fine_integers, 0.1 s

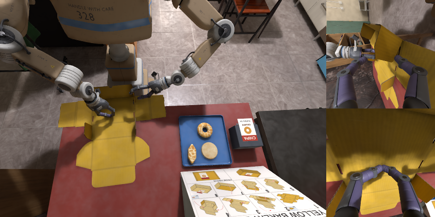R 432 -24 16, 13 21 -97, -10 98 20, 0, tips 0 -3 143, 0 7 145. L 346 121 80, 18 -90 -41, -8 40 -91, 66, tips 0 42 146, 0 -41 147. Base. Camera 713 211 800, -37 6 -93, 5 100 5
43225,-2436,1632,-1312,29785,3082,0,0,-251,14258,0,706,14523,34581,12128,7972,-2537,25357,-16464,6583,0,4173,14643,0,-4070,14660,0,0,0

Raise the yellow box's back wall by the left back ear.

43106,-2542,804,-1318,29818,2976,0,0,1564,13215,0,-2725,12300,34684,12222,8337,-2528,25364,-16473,6483,0,4156,14649,0,-3970,14660,-3,1,0
